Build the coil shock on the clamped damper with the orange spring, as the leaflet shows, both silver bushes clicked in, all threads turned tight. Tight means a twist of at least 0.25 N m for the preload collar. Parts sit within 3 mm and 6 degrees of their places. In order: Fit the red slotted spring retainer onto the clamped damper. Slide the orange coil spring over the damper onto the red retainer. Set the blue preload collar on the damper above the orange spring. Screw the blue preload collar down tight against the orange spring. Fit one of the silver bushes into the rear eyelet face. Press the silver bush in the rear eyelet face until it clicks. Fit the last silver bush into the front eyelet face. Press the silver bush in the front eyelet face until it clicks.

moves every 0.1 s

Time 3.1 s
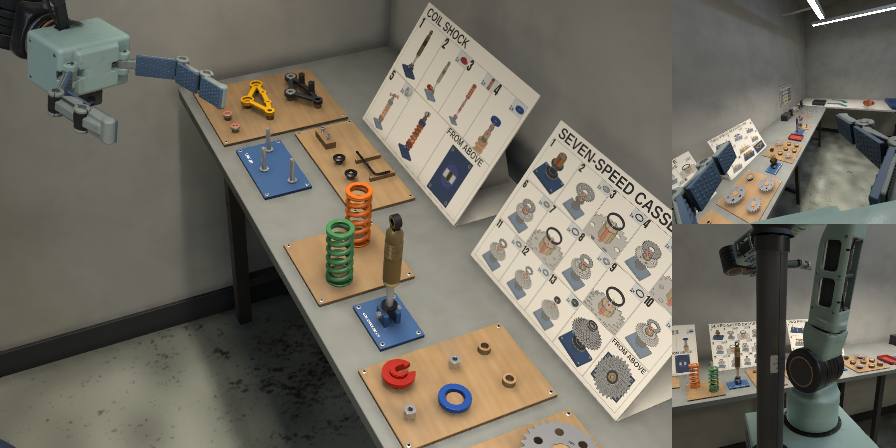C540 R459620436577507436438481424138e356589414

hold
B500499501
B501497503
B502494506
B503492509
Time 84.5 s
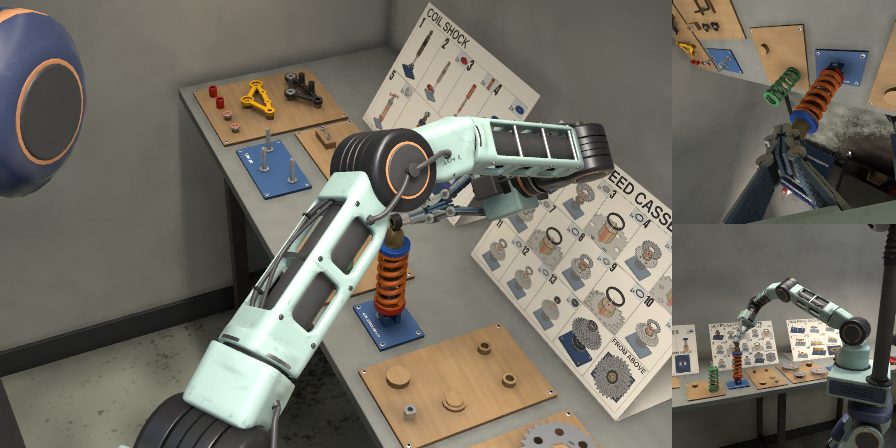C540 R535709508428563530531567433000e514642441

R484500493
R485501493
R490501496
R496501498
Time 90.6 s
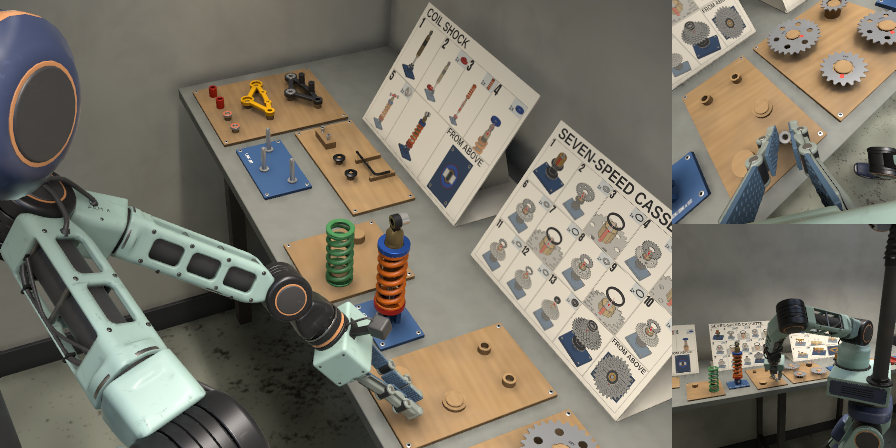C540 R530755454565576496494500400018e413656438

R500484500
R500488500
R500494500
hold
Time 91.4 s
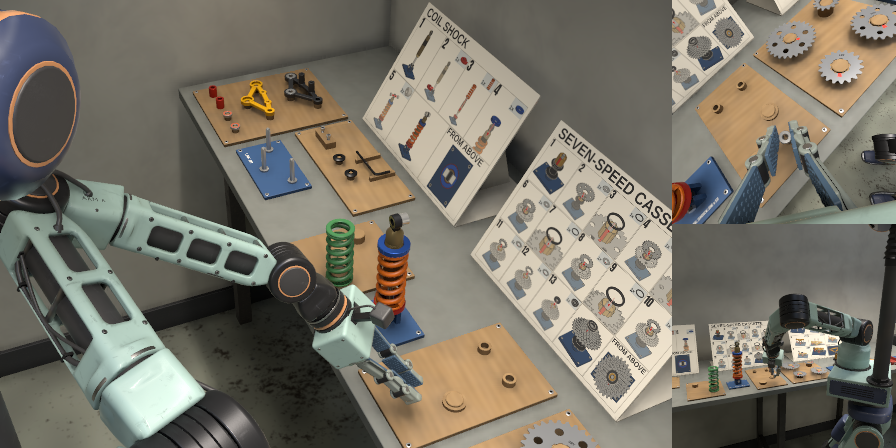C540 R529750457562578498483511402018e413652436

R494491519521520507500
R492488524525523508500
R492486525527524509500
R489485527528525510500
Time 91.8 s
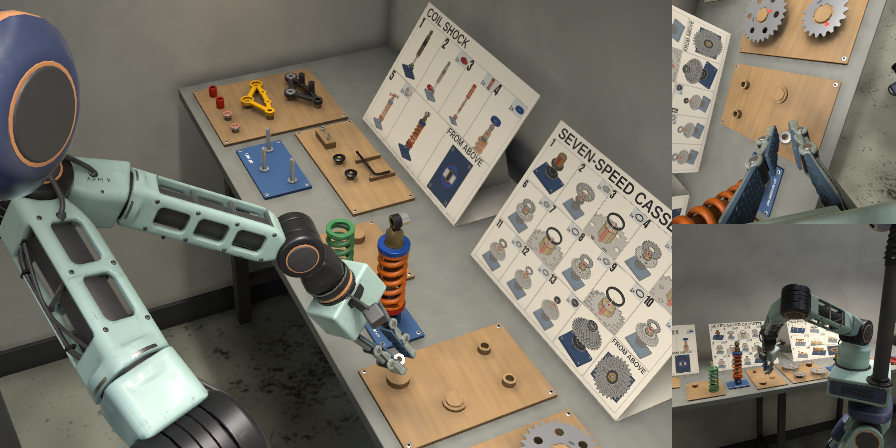C540 R526744467552585509448540425018e416645435

R487485527528524511500
R486484528528524511500
R485483527527524512500
R484483527527524512500
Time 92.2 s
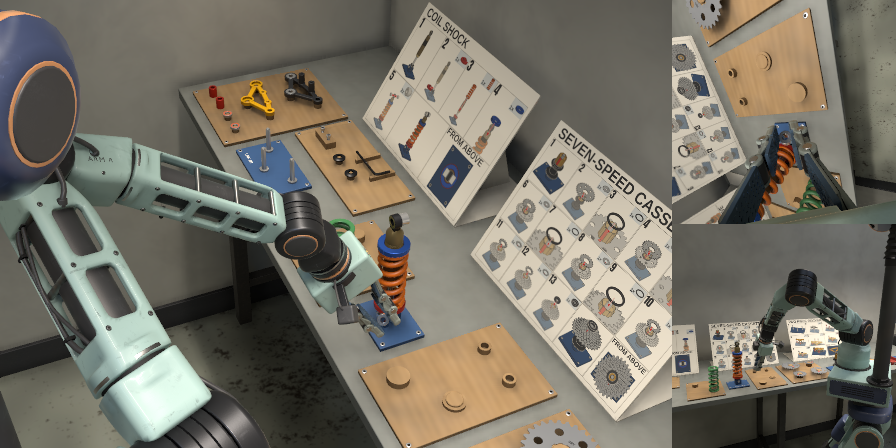C540 R519737479543586528419550470018e419635431

R484483526527524512500
R484482525527524513500
R485481525527524514500e498486486
R485481523527524514500
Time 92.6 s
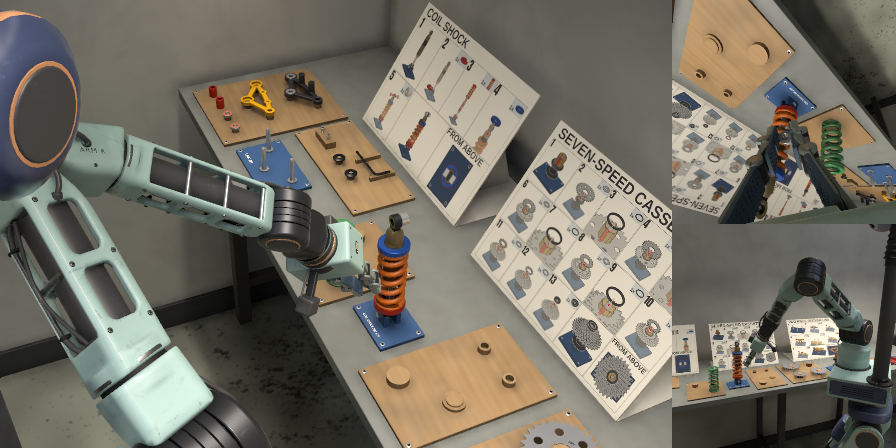C540 R512729490539579547408533522018e420627425

R486481521527525514500
R489480518526525514500e490496486
R492480516526526515500e488500487
R496480512525526515500e488501488
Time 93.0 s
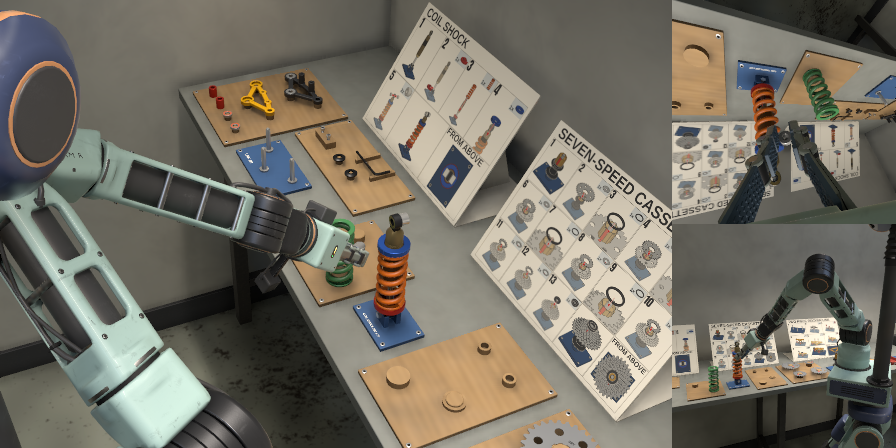C540 R508720497543568559422495562018e416624418

R500480507524527515500e489501489
R505482503523526515500e492500491
R508484501521524513500
R511488500515518510500
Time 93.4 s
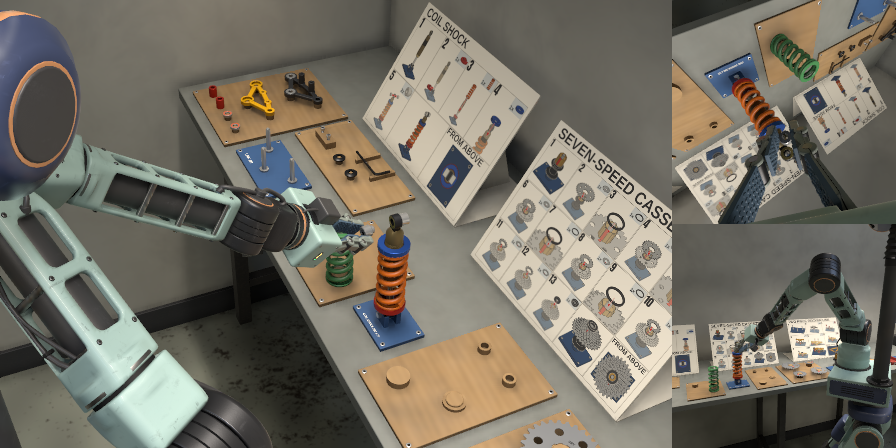C540 R510713498552559562454458579018e413624414

R511492500511513507500
R510496501506507504500
R507498502502503501500
R504499502
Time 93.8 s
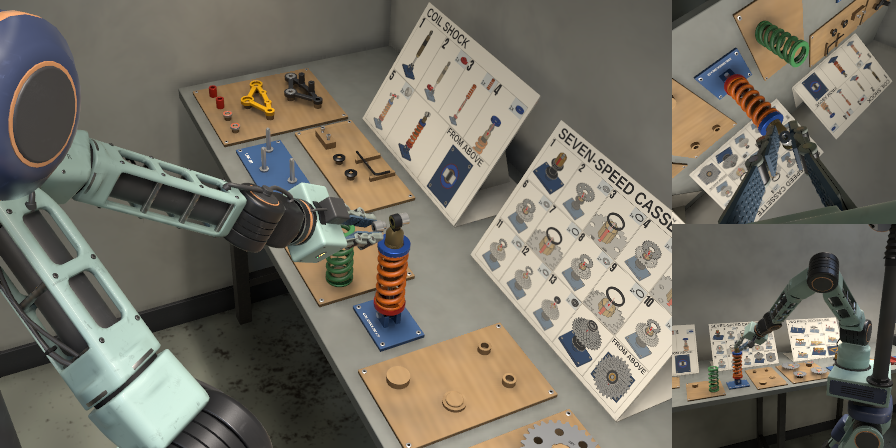C540 R514711499555557561465450579018e414623415

R501500501500500500500
hold
hold
R501500500
R503500500
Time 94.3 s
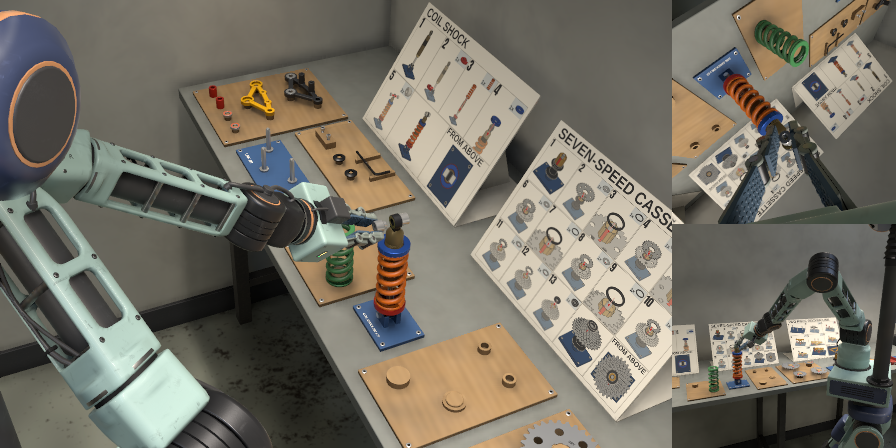C540 R514711499555557561465450579018e415623416

R505499501
R506499502
R506500503
R506500503
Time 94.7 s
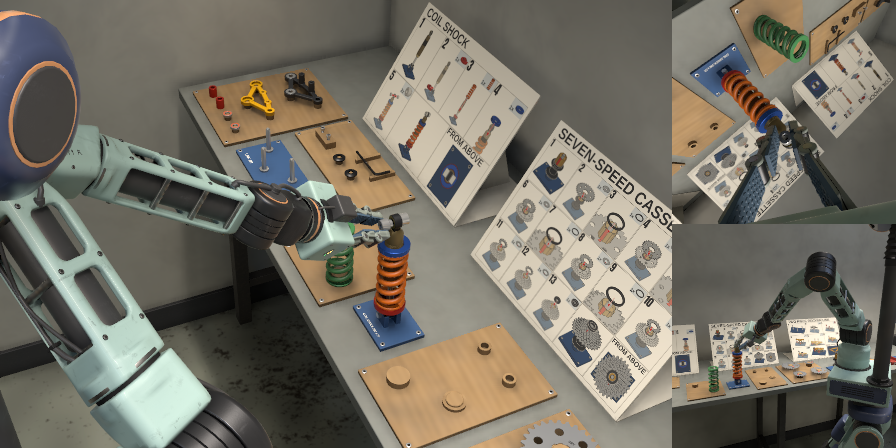C540 R516711500555557561465450579018e417623418

R504500502
R504500501
R503500500
R502500500
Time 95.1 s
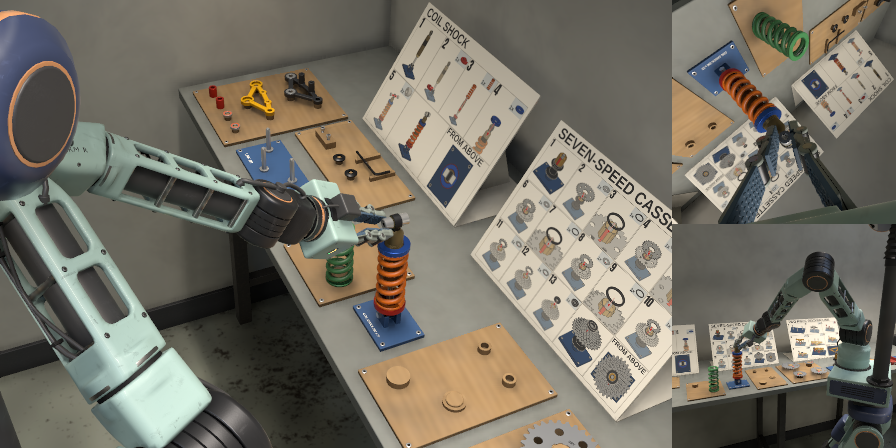C540 R517711500555557561464450579018e418622419

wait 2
R501500500
R501500500500500500510
R501500500500500500507
hold
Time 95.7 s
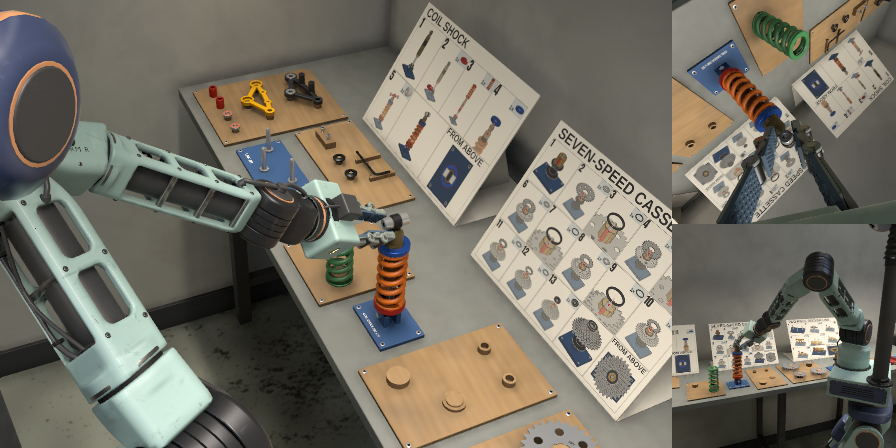C540 R518711500555557561464450579025e418622419

hold
R499500500
R496500498
R493500497
R492500496
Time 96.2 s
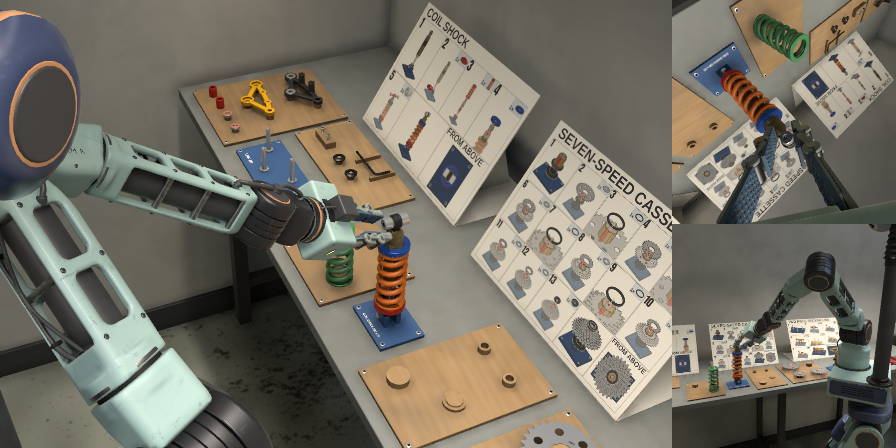C540 R516711500555557561464450579025e417622417

R492501497
R496501498
R499500499
hold
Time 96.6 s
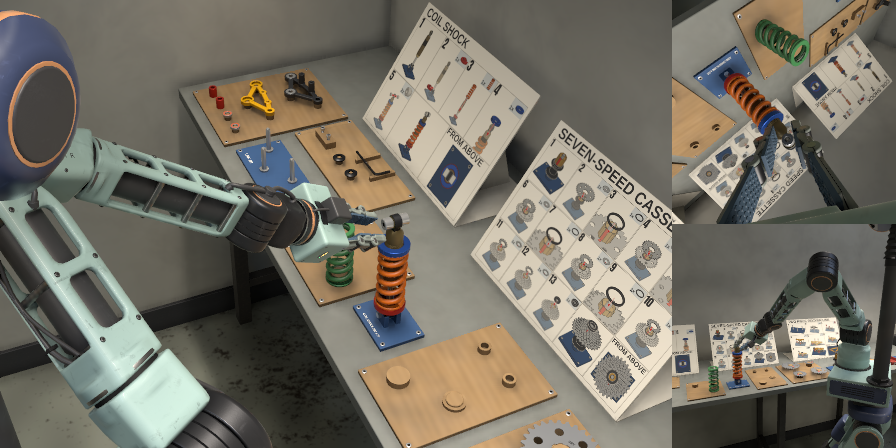C540 R514711499555557561464450579025e415623416

R499500500500500500475
hold
R500500500
hold
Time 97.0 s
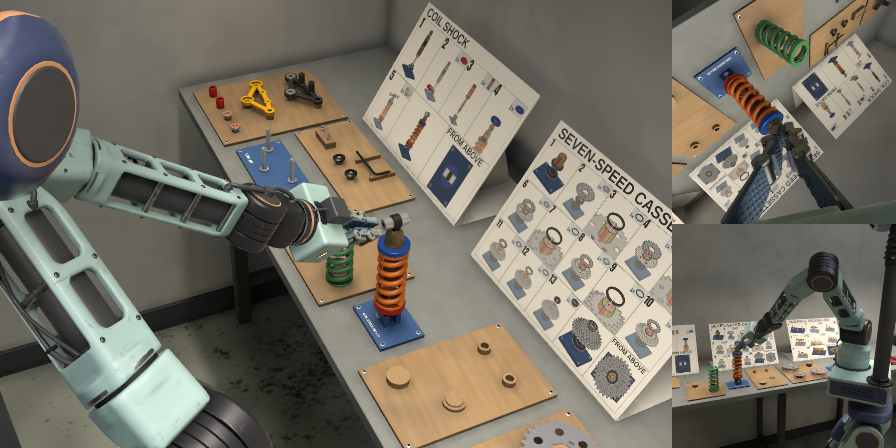C540 R514711499555557561464450579000e415623415

hold
hold
R501500501
R504500502
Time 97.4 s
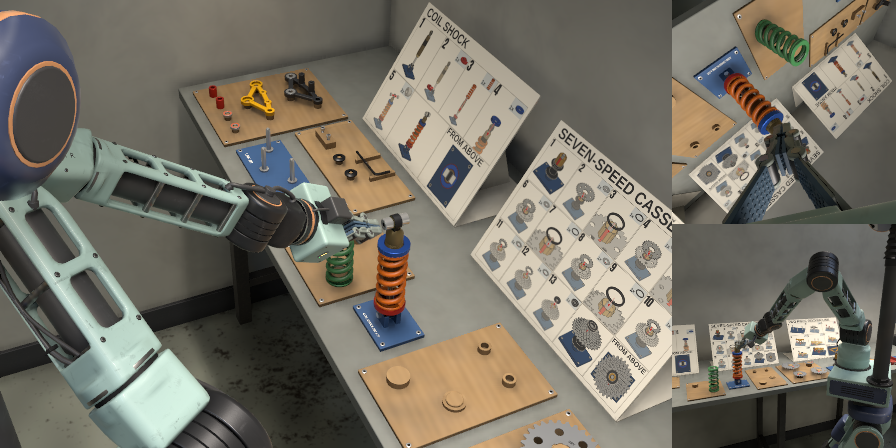C540 R514711499555557561464450579000e415622416

R507500503
R509500504
R511500505
R514500507e507503511
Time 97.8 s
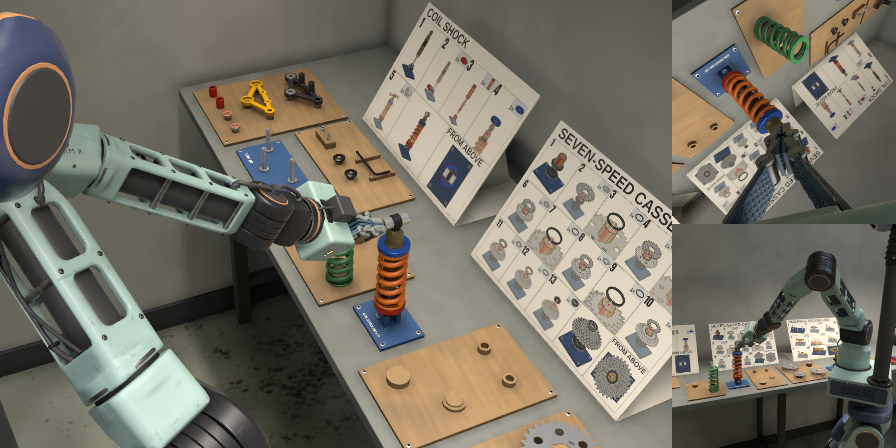C540 R516711500554557561464450579000e418622418

R515500507e506504511
hold
R512500506
R506500503
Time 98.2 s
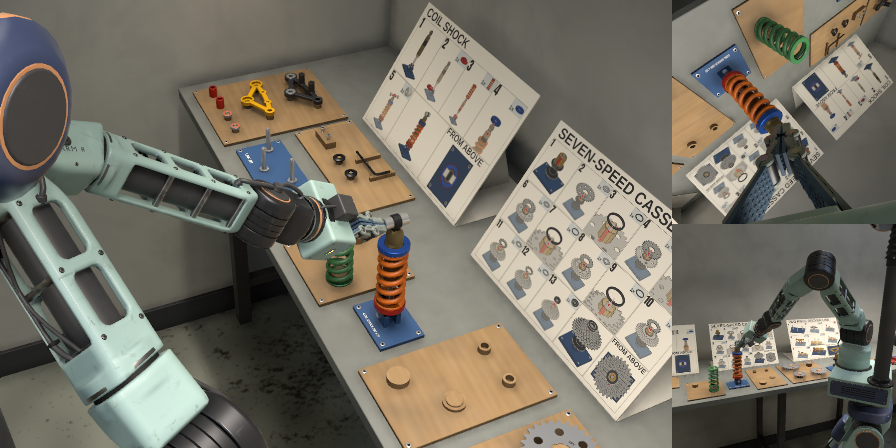C540 R516711500554558561464450579000e418621418

R501500500
R497500498
R495500497
hold
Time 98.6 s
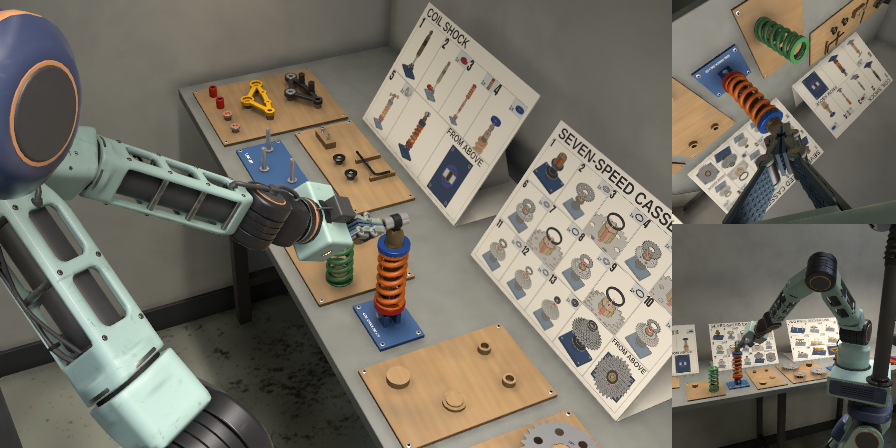C540 R515711499555557561464450579000e416623416

hold
hold
hold
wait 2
R499500500
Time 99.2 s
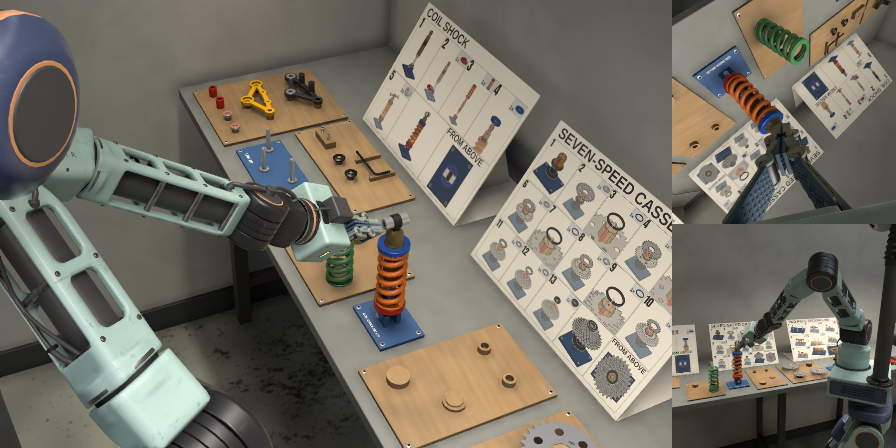C540 R515711499555557561464450579000e415623416

hold
hold
hold
R500500500500500500532
hold
